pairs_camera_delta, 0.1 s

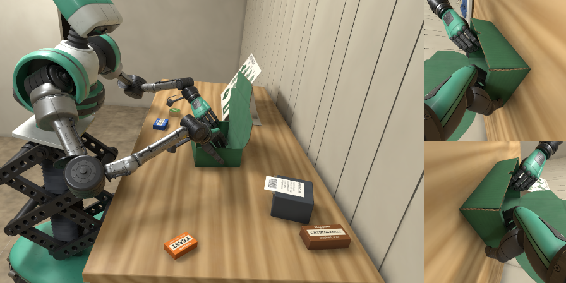R 26 53 1128, 56 70 44, -12 -45 88, 44, tips 15 17 124, 21 77 125, 4 77 125, -12 77 122, -27 79 110. L -9 -56 1348, 56 70 44, -13 -45 88, 15, tips 14 -32 124, 21 -62 125, 5 -63 125, -12 -63 121, -28 -65 109. Base. Camera 589, 9 -89 -44

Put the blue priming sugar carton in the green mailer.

R: position x=+1 y=-28 z=-17 rotation rx=+1.7 ry=-0.5 rz=+3.6 grip=+1 thumb thumb_x=+0 thumb_y=+0 thumb_z=+0 index index_x=+0 index_y=+0 index_z=+0 middle middle_x=+0 middle_y=+0 middle_z=+0 ring ring_x=+0 ring_y=+1 ring_z=+0 little little_x=+0 little_y=+0 little_z=+0 | L: position x=+0 y=-31 z=-13 rotation rx=-2.6 ry=-2.9 rz=+1.9 grip=+26 thumb thumb_x=+0 thumb_y=+15 thumb_z=+0 index index_x=+0 index_y=-15 index_z=+0 middle middle_x=+0 middle_y=-14 middle_z=+0 ring ring_x=+0 ring_y=-14 ring_z=+0 little little_x=+0 little_y=-12 little_z=+1 | base forward=+0 left=+0 turn_left=+0.0
